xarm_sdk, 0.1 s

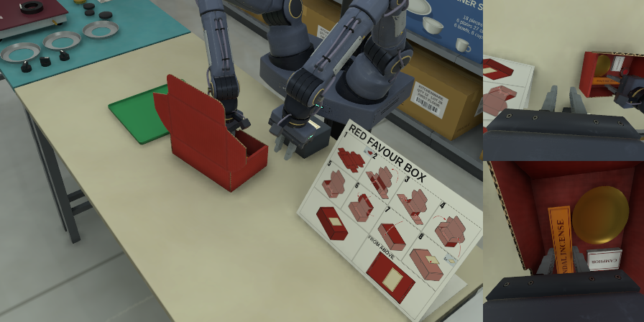R 472 -69 19, 0 0 -100, 100 -1 0, 34. L 516 184 182, 0 -21 -98, -1 -98 21, 24. Base. Camera 1346 783 1052, -56 -50 -67, -68 74 1
right.set_servo_cartesian([472.2, -69.0, 18.9, -179.8, 0.0, 89.5])
right.set_gripper_position(260)
left.set_servo_cartesian([515.9, 183.5, 181.7, 168.0, 0.2, -0.5])
left.set_gripper_position(188)
base.move(0.0, 0.0, 0.0)

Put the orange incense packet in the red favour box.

right.set_servo_cartesian([473.0, -68.8, 19.2, -179.9, -0.1, 89.5])
right.set_gripper_position(376)
left.set_servo_cartesian([515.8, 183.4, 181.8, 168.0, 0.2, -0.5])
